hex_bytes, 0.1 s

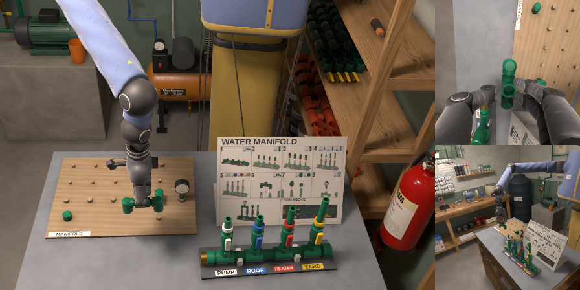R -166 1050 911, -1 100 3, -10 -3 99, 20, tips 0 -22 176, 15 20 178, -15 20 178. Base. Camera 2092, 3 68 73, 100 -5 0

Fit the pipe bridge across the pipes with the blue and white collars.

6D97C67AB800800800F868007F380080080080080080F809800800800
